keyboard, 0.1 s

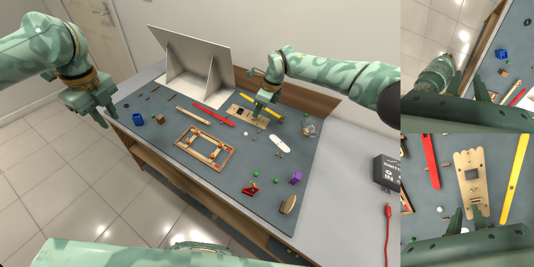R 231 436 456, -6 100 3, 54 1 84, 24. L -266 325 308, -1 100 1, 43 0 90, 30. Base. Camera 511, 0 78 62, 100 0 0

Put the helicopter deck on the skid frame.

R> d5 f3 w4 l1
